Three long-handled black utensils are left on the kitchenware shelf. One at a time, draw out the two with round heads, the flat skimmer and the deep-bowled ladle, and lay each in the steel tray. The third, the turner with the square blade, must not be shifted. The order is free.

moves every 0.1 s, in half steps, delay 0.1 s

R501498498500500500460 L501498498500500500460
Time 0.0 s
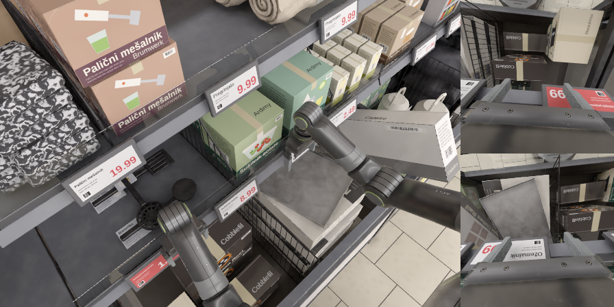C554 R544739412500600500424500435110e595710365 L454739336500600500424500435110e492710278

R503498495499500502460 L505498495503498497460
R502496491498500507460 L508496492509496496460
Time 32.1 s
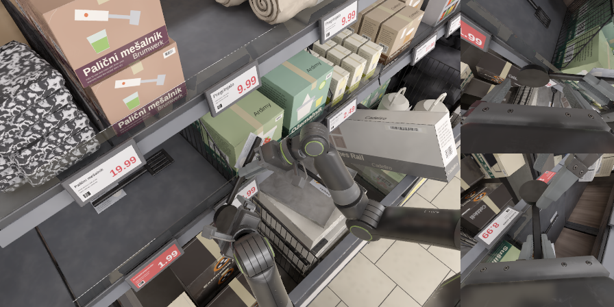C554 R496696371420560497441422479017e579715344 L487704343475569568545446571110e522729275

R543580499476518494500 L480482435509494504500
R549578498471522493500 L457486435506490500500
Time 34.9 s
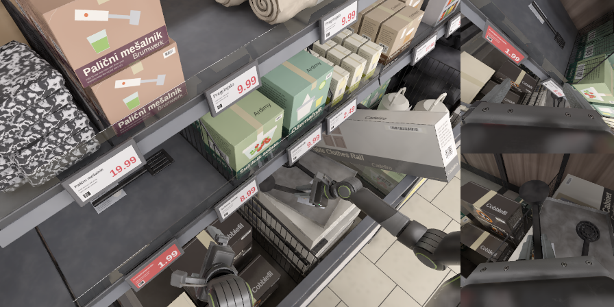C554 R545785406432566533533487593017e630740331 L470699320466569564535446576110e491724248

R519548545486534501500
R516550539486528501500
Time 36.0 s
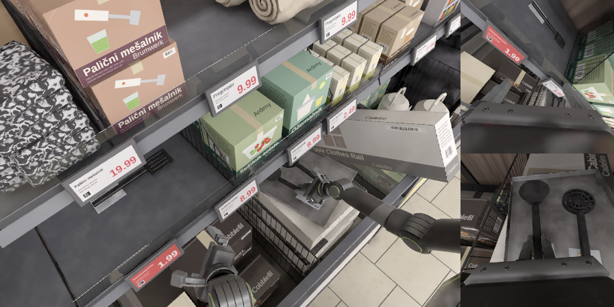C554 R550803419443571542559500581017e622736342 L470699320466569564535446576110e491724248

R500518498500500502500
R500520498
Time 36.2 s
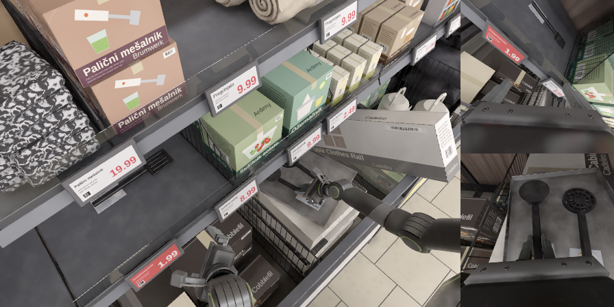C554 R549805419443571542559500581017e621735342 L470699320466569564535446576110e491724248

R500516500
R502512500
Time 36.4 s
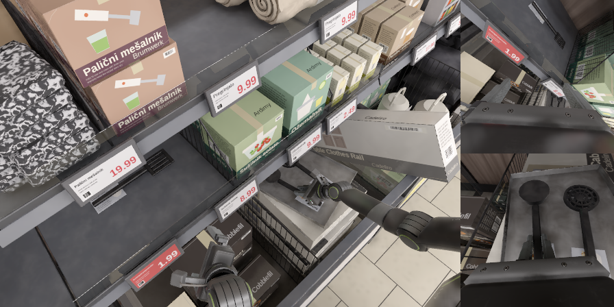C554 R549807419443570542559500581017e620735343 L470699320466569564535446576110e491724248

R503508497
R501502498
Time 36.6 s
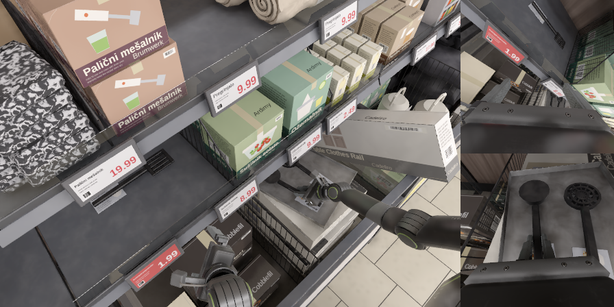C554 R549809419443570542559500581017e619734344 L470699320466569564535446576110e491724248

hold
hold
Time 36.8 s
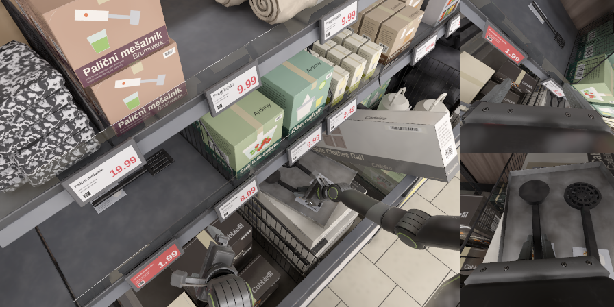C554 R549809419443570542559500581017e619734344 L470699320466569564535446576110e491724248

hold
hold
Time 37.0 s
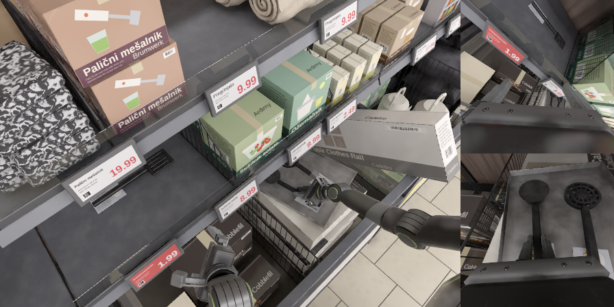C554 R549809419443570542559500581017e618734344 L470699320466569564535446576110e491724248

R501498498500500500533
hold
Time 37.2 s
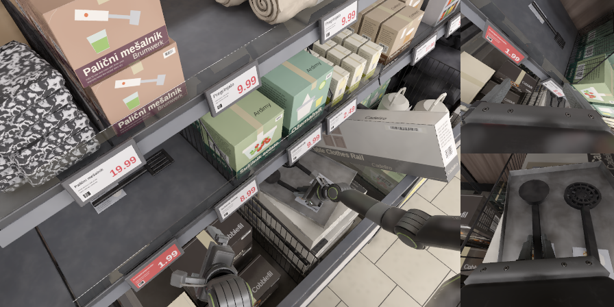C554 R549809419443570542559500581017e618734344 L470699320466569564535446576110e491724248

R501498498
hold
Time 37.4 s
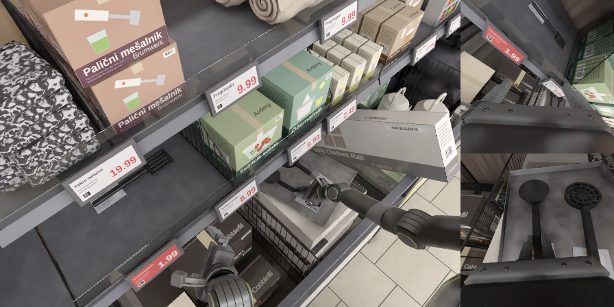C554 R549809419443570542559500581018e618734344 L470699320466569564535446576110e491724248

hold
hold
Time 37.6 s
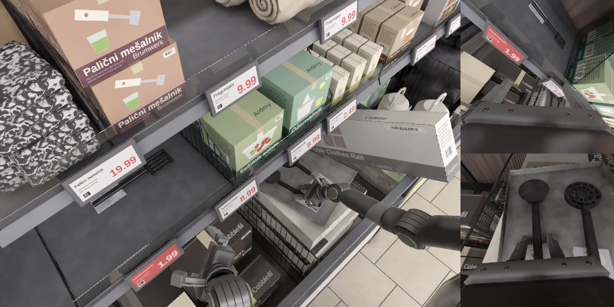C554 R549809419443570542559500581047e618734344 L470699320466569564535446576110e491724248

hold
R501490498
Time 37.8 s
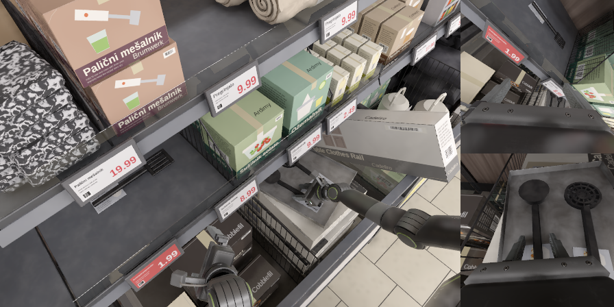C554 R549809419443570542559500581050e618734344 L470699320466569564535446576110e491724248

R503478497
R507456494
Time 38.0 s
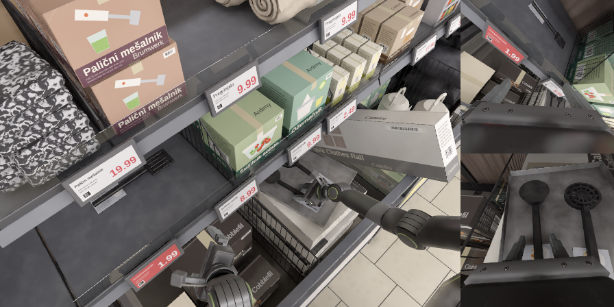C554 R549808419443570542559500581050e619734344 L470699320466569564535446576110e491724248

R512438489
R522426480
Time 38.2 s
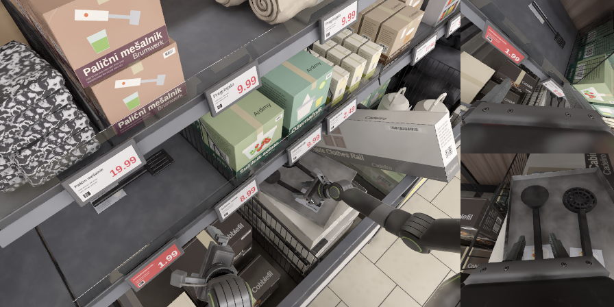C554 R550803418443570542559500581050e622736342 L470699320466569564535446576110e491724248

R530422470503500503500
R539432457505496505500
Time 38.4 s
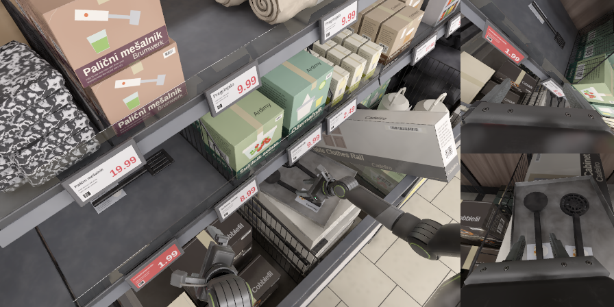C554 R553794416443570542559500580050e627738338 L470699320466569564535446576110e491724248

R547448449503494505500
R545464450502492508500
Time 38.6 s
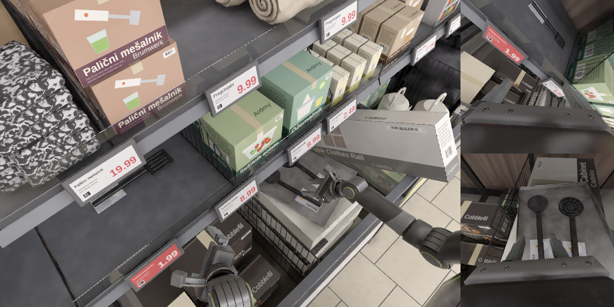C554 R557787411441568543558499581050e634740332 L470699320466569564535446576110e491724248

R538476455503492505500
R527486468503494503500
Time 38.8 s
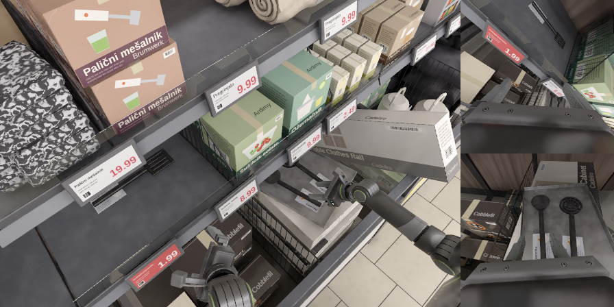C554 R562784405438567542556500583050e641741327 L470699320466569564535446576110e491724248

R517492479501496504500
R508496490
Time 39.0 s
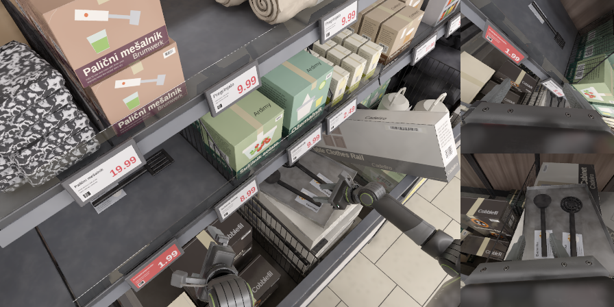C554 R564783402437565541554500584050e645742324 L470699320466569564535446576110e491724248

hold
hold
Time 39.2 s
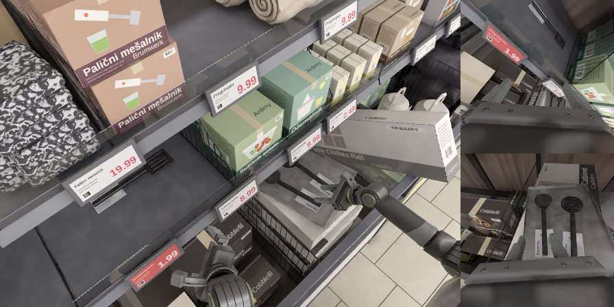C554 R565782402436565541554500584050e647742323 L470699320466569564535446576110e491724248

hold
hold
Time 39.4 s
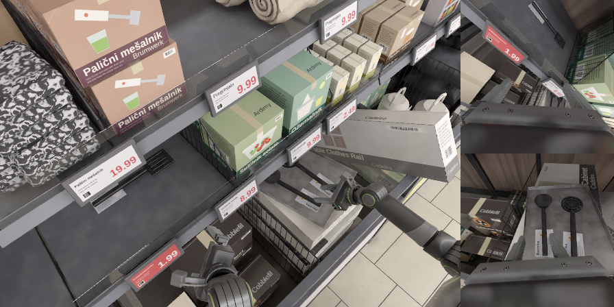C554 R565782402436565541554500584050e647742323 L470699320466569564535446576110e491724248

hold
hold
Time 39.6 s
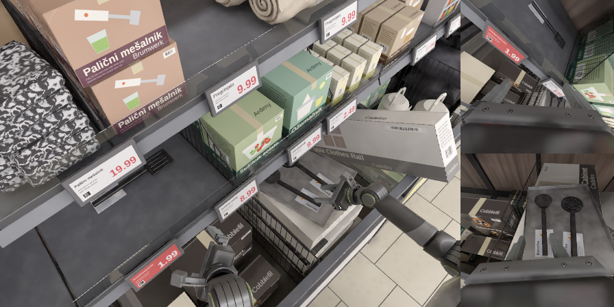C554 R565782402436565541554500584050e647742323 L470699320466569564535446576110e491724248

hold
hold
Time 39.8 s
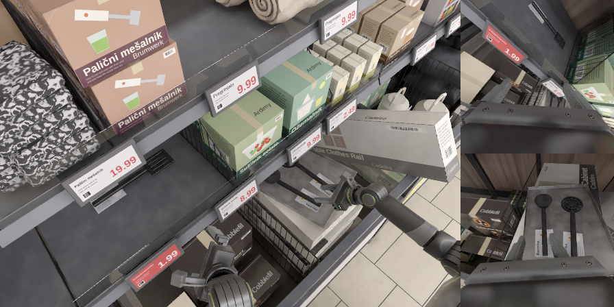C554 R565782402436565541554500584050e647742323 L470699320466569564535446576110e491724248

done
